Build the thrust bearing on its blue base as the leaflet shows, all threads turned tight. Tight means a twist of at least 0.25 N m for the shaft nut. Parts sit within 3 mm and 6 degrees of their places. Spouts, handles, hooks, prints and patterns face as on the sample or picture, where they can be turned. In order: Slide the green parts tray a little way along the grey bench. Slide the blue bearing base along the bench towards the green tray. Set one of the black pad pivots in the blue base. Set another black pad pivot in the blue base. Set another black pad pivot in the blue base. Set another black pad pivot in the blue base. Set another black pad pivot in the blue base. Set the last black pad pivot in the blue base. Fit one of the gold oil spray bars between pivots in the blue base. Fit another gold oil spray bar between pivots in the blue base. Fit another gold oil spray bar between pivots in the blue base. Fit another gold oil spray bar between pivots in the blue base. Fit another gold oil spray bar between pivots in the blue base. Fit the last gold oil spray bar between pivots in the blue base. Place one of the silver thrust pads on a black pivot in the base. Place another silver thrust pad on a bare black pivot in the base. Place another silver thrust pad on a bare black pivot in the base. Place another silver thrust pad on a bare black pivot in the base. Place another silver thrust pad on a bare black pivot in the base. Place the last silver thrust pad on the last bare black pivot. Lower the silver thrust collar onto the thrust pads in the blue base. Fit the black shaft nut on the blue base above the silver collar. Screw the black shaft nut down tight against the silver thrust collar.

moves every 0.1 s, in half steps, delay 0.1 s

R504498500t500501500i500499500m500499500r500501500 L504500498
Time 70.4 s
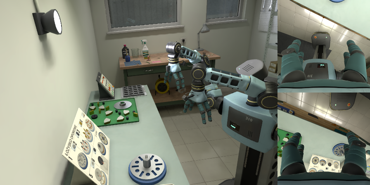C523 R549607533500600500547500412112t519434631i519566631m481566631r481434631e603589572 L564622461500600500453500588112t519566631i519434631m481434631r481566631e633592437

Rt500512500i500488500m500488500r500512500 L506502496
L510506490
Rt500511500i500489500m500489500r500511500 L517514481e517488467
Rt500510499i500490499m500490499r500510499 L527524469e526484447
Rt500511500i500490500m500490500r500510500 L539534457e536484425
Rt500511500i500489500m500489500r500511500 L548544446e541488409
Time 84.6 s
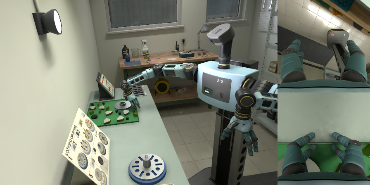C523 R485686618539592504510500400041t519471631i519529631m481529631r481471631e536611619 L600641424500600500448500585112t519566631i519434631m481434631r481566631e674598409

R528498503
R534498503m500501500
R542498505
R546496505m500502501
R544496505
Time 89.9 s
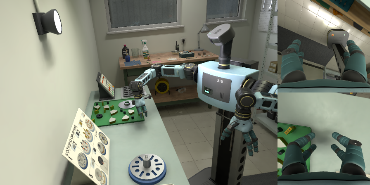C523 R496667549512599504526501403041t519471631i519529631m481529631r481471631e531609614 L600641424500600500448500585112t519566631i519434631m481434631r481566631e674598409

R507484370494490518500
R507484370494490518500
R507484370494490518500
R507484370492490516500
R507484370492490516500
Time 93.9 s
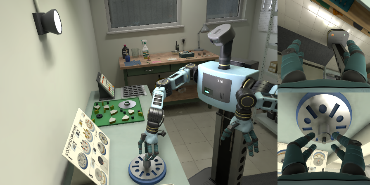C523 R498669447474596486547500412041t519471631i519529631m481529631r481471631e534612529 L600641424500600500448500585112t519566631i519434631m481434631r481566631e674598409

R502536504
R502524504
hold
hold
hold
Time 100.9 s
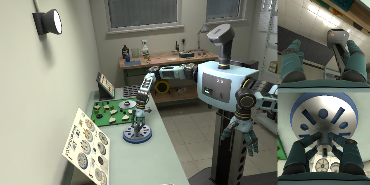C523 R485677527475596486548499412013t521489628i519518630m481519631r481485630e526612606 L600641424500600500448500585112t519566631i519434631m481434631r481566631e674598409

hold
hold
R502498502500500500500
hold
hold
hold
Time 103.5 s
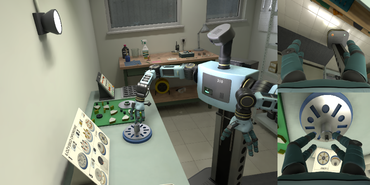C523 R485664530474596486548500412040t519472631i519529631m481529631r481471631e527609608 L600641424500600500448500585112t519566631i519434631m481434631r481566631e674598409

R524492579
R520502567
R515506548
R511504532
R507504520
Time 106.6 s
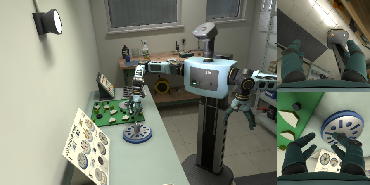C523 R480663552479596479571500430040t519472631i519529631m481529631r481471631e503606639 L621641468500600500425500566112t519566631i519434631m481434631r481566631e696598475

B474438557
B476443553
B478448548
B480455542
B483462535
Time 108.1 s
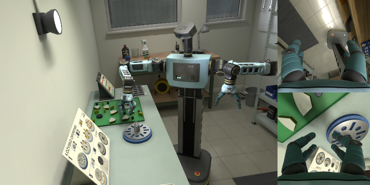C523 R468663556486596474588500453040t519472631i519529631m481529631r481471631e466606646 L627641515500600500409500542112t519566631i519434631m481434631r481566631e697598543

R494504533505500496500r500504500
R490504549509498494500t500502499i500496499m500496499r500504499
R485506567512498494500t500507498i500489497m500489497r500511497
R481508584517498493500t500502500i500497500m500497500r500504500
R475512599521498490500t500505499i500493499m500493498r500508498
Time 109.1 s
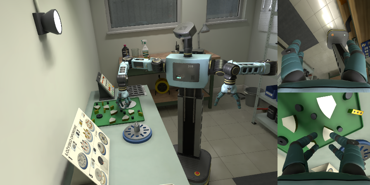C523 R460667587498600496590500456030t519477631i519523631m481522631r481477631e473602664 L627641515500600500409500543112t519566631i519434631m481434631r481566631e697598543

R473518608527498489500m500501500
R477520596524498490500e516496523
R483524573517498493500
R488528555513498495500
R493530534509498497500
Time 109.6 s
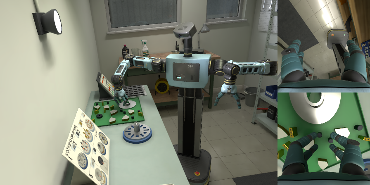C523 R455671609507599514590499457032t519476631i519524631m481524631r481476631e478599671 L627641515500600500409500543112t519566631i519434631m481434631r481566631e697598543

R497526518
R500520507
R501514503
R502508501
R502504501
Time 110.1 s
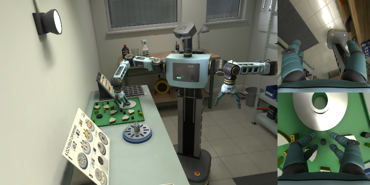C523 R454677613509598518591500458032t519476631i519524631m481524631r481476631e477599671 L627641515500600500409500543112t519566631i519434631m481434631r481566631e697598543

hold
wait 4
R503500499
hold
hold
R502498501
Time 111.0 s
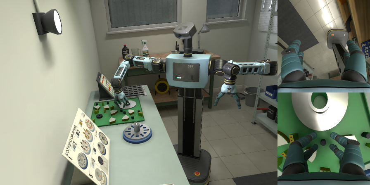C523 R454678613508598518591500458032t519476631i519524631m481524631r481476631e477599670 L627641515500600500409500543112t519566631i519434631m481434631r481566631e697598543

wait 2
R501510503
R499524504
R499532504
R499532502
R502526501
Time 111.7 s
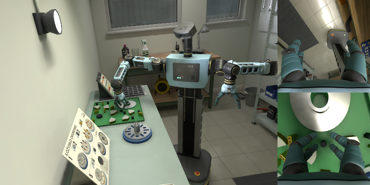C523 R454681614509598518591500458032t519476631i519524631m481524631r481476631e477600670 L627641515500600500409500543112t519566631i519434631m481434631r481566631e697598543

R502518501
R502510501
hold
R502500501
hold
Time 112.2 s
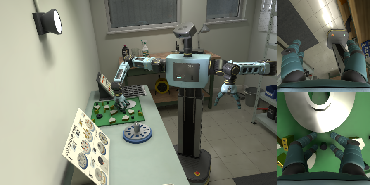C523 R454685614509598518591500458032t519476631i519524631m481524631r481476631e476600668 L627641515500600500409500543112t519566631i519434631m481434631r481566631e697598543

hold
Rt500506499i500494500m500494501r500508500
Rt500506500m500487497r500513497
Rm500487497r500513497
Rm500487496r500513496
Rm500487495r500513495
Rm500486494r500514494
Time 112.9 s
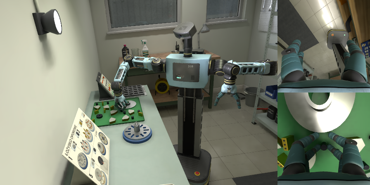C523 R454685614509598518591500458020t519482631i519518631m481516630r481485630e476600668 L627641515500600500409500543112t519566631i519434631m481434631r481566631e697598543

hold
hold
Rr500513495
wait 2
R502492501
R502484501
R502470501
R504458498
R511450481
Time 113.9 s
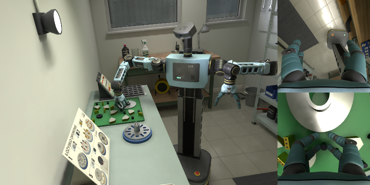C523 R454683613508598518591500458020t519482631i519518631m481516630r481485630e476600669 L627641515500600500409500543112t519566631i519434631m481434631r481566631e697598543

R522450457500496500500
R537460426500494500500
R547472404500492500500
R555482390500492500500
R556488385500492500500
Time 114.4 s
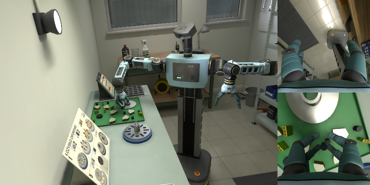C523 R459674603508598518592500460020t519482631i519518631m481516630r481485630e473601664 L627641515500600500409500542112t519566631i519434631m481434631r481566631e697598543

R558490385500492500500
R557492386498490499500
R557492386498490499500e477526389
R557492386498490499500
R555490385499490502500
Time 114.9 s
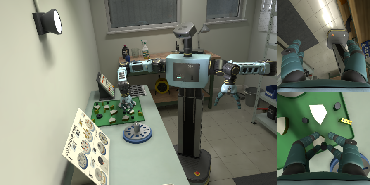C523 R471672577507598519594500467020t519482631i519518631m481516630r481485630e466608643 L627641515500600500409500543112t519566631i519434631m481434631r481566631e697598543

R556492388499492502500
R553496396497492501500
R547500408497494501500
R536508427497494501500
R528516446
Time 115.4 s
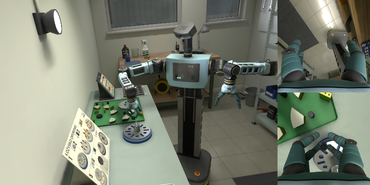C523 R482671553505598520596500473020t519482631i519518631m481516630r481485630e466612618 L627641515500600500409500543112t519566631i519434631m481434631r481566631e697598543

R517524468498498499500
R507526486
R502520497
R501514503
R501508503
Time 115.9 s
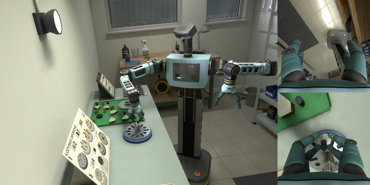C523 R486675546505598520597500474020t519482631i519518631m481516630r481485630e469615610 L627641515500600500409500543112t519566631i519434631m481434631r481566631e697598543

hold
hold
hold
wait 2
R501504503
R499510504
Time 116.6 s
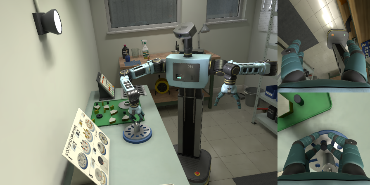C523 R486676546505598519597500474020t519482631i519518631m481516630r481485630e469615610 L627641515500600500409500543112t519566631i519434631m481434631r481566631e697598543

R499512504
R499510502
R499510502
R501510503
R501510503499500502500
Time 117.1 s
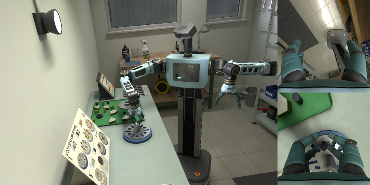C523 R486679546505598519597500474020t519482631i519518631m481516630r481485630e469616610 L627641515500600500409500543112t519566631i519434631m481434631r481566631e697598543

R501510503
R502508501
hold
hold
R499502502m500490496r500510496
R499500502m500497499r500503499
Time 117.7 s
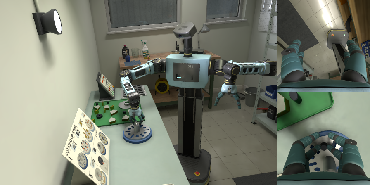C523 R486681546505598519597500474020t519482631i519518631m481515630r481485630e469617610 L627641515500600500409500543112t519566631i519434631m481434631r481566631e697598543

R499494502t500499500i500501500m500501500r500499500
R501484503t500496500i500504500m500503500r500497500
R501466506t500494500i500506500m500505500r500495500
R503452514501500498500i500505500m500507500r500493500
R503452541504502498500m500505501
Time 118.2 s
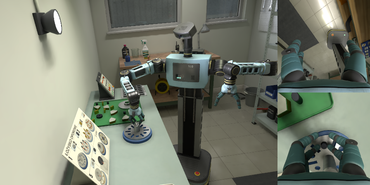C523 R486678546505598519597500474026t519479631i519521631m481518630r481482630e469616611 L627641515500600500409500543112t519566631i519434631m481434631r481566631e697598543

R505460569507506497500
R508474601509510497500r500498501
R510486619512510496500m500501500
R509494631515512496500
R510496633516512494500
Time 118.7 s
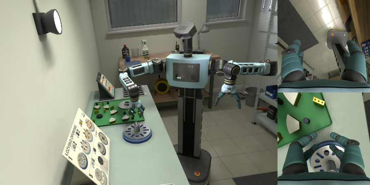C523 R487671561507597523595500470032t519476631i519524631m481524631r481476631e466613623 L627641515500600500409500543112t519566631i519434631m481434631r481566631e697598543

R510496633516512494500
R510498629515512493500
R509502621513512495500
R509506606512510496500
R508514586509508497500
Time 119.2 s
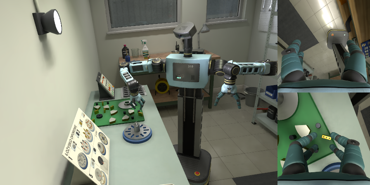C523 R489670589513594531592500462032t519476631i519524631m481524631r481476631e466608646 L627641515500600500409500543112t519566631i519434631m481434631r481566631e697598543

R506520565508504496500
R503526541
R501526523504502498500
R500522510
R502514504
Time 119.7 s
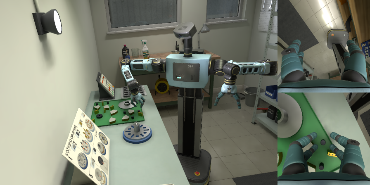C523 R490674602516592535591500459032t519476631i519524631m481524631r481476631e469605656 L627641515500600500409500543112t519566631i519434631m481434631r481566631e697598543

R502508501
R502504501
hold
hold
hold
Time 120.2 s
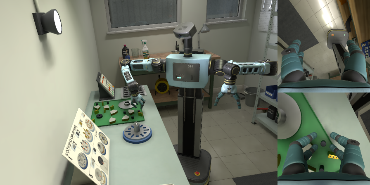C523 R490677602516592536591500458032t519476631i519524631m481524631r481476631e469605655 L627641515500600500409500543112t519566631i519434631m481434631r481566631e697598543

R501512506
R502524508
R502532508
R501530506
R501526503
R499518502
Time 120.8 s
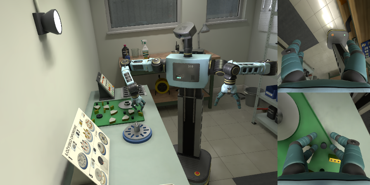C523 R490681603516592536591500458032t519476631i519524631m481524631r481476631e469606655 L627641515500600500409500543112t519566631i519434631m481434631r481566631e697598543

R500510500
hold
hold
hold
Rt500506500i500494500m500492500r500507500
Rm500488498r500513497
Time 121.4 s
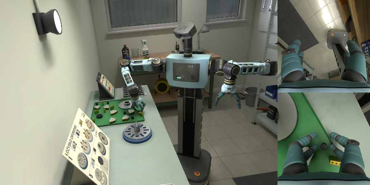C523 R490684603516592536591500458032t519476631i519524631m481524631r481476631e469607654 L627641515500600500409500543112t519566631i519434631m481434631r481566631e697598543

Ri500495500m500488498r500513497
Rm500488497r500513497
Rm500488496r500513496
Rm500487495r500514494
Rr500513494
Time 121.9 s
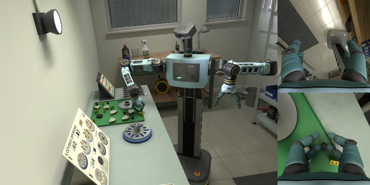C523 R490684603516592536591500458020t519482631i519518631m481516630r481485631e469607654 L627641515500600500409500543112t519566631i519434631m481434631r481566631e697598543

hold
hold
R502492501
R502484501
R501468503
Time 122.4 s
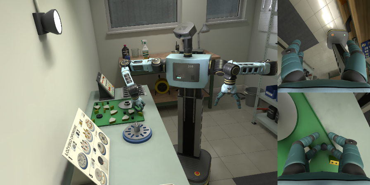C523 R490683603516592536591500458020t519482631i519518631m481516630r481485630e469607654 L627641515500600500409500543112t519566631i519434631m481434631r481566631e697598543

R501456498
R504450476
R509450448500502500500
R515460415500504500500
R518472390e477526394
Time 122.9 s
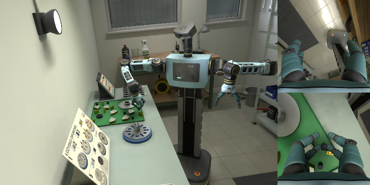C523 R491674598516592535591500458020t519482631i519518631m481516630r481485630e468606653 L627641515500600500409500543112t519566631i519434631m481434631r481566631e697598543

R520482377500504500500
R519488372499504502500
R521490371499506502500
R521490371
R521490371497506501500
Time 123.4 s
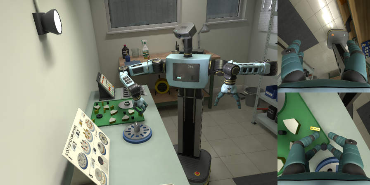C523 R495671571517592536589501454020t519482631i519518631m481516630r481485630e465612628 L627641515500600500409500543112t519566631i519434631m481434631r481566631e697598543

R520492373
R519498384497504501500
R518502398497504501500
R514510417
R509516438
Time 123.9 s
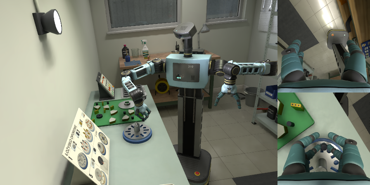C523 R499670545519592535588500452020t519482631i519518631m481516630r481485630e472615602 L627641515500600500409500543112t519566631i519434631m481434631r481566631e697598543

R505524462
R501526481
R499524494
R499516502
R501510503
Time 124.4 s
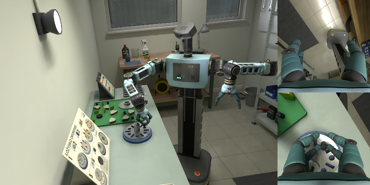C523 R500674537519592534587500451020t519482631i519518631m481516630r481485630e477617594 L627641515500600500409500543112t519566631i519434631m481434631r481566631e697598543

hold
R501502503
hold
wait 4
R498498503
hold
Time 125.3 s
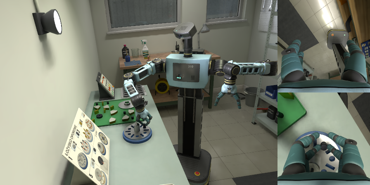C523 R500676538519592534587500451020t519482631i519518631m481516630r481485630e477617594 L627641515500600500409500543112t519566631i519434631m481434631r481566631e697598543

hold
hold
R501504503
R499508504
R499510504
R501510503
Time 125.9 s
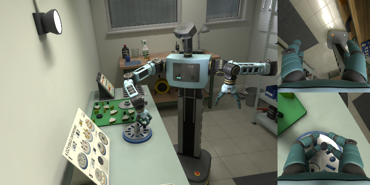C523 R499676538519592534587500451020t519482631i519518631m481516630r481485630e477618595 L627641515500600500409500543112t519566631i519434631m481434631r481566631e697598543

R501510503
R501510503
R499510502
R499510502
hold
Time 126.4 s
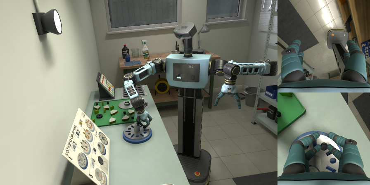C523 R499679538519592534587500451020t519482631i519518631m481516630r481485630e477618595 L627641515500600500409500542112t519566631i519434631m481434631r481566631e697598543

R499504502
hold
hold
R499500504
hold
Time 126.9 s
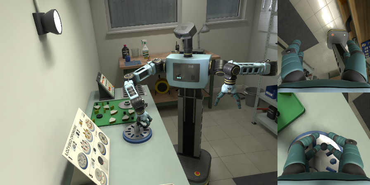C523 R499680538519592534587500451020t519482631i519518631m481516630r481485630e477619594 L627641515500600500409500543112t519566631i519434631m481434631r481566631e697598543

hold
Rm500490496r500509496
Rm500497499r500503499
R499492502t500499500i500501500m500501500r500499500
R499482502t500496500i500504500m500503500r500497500
